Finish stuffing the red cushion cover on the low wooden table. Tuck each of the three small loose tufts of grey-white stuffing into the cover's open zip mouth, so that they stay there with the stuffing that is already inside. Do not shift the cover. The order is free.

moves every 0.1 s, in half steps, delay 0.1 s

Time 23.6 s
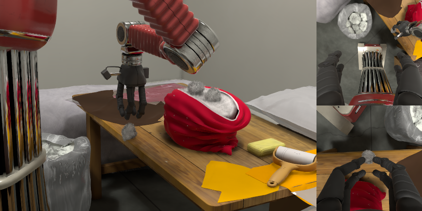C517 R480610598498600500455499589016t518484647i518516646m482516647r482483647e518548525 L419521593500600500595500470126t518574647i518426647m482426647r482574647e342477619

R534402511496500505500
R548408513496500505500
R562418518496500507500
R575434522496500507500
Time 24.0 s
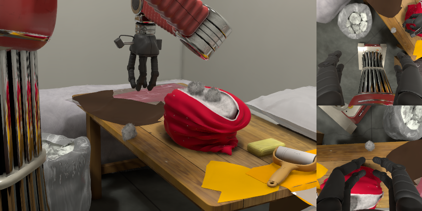C517 R489589601494600497455500590016t518484647i518516646m482516647r482483647e525541527 L419521593500600500595500470126t518574647i518426647m482426647r482574647e342477619

R586450527496500507500
R593466530496500507500
R594482528498500508500
R589492524498500506500
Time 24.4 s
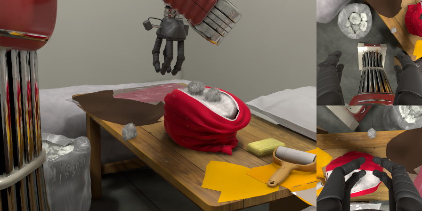C517 R508580606488599494455500589016t518484647i518516646m482516647r482483647e530533530 L419521593500600500595500470126t518574647i518426647m482426647r482574647e342477619

R569496520499500504500
R548496515499500502500
R523498507
R510498503500500500500
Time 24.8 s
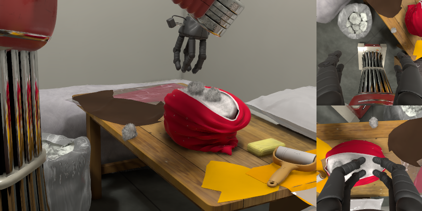C517 R521580610484598493455500589016t518484647i518516646m482516647r482483647e532529533 L419521593500600500595500470126t518574647i518426647m482426647r482574647e342477619

R503498499
hold
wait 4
R501498498
hold
